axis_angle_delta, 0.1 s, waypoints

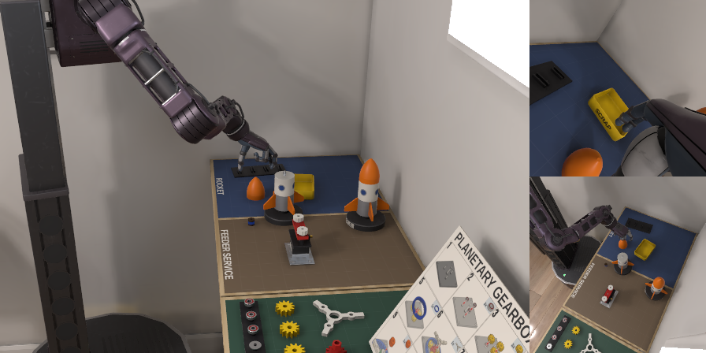R 452 -94 96, 0 0 -100, 99 -11 0, 77, tips 13 -6 104, 20 84 105, 5 84 105, -8 34 55, -18 33 50. Base. Camera -129 -1662 873, 32 84 -44, 93 -36 1

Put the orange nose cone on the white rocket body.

position: 0.1 0.1 -1.9; gripper: 7.7; thumb: 0.0 -0.1 0.0; index: 0.0 0.1 0.0; middle: 0.0 0.1 0.0; ring: 0.0 0.0 0.0; little: 0.1 0.0 -0.1
base: 0.0 0.0 0.0
